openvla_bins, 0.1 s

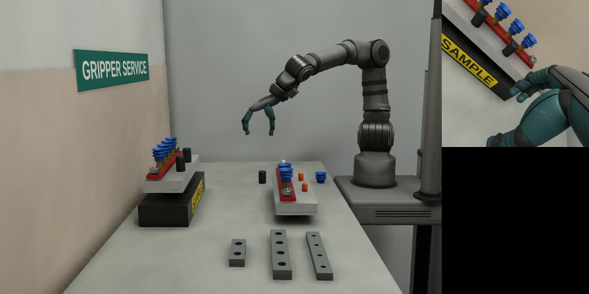R 115 -47 1270, -2 98 22, -98 -6 19, 57, tips 13 4 105, 20 74 105, 5 74 106. Base. Camera 413, -3 -98 -20

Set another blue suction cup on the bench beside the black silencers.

119 126 144 128 131 130 182 128 128 128 128 128 128 128 128 128 128 128 128
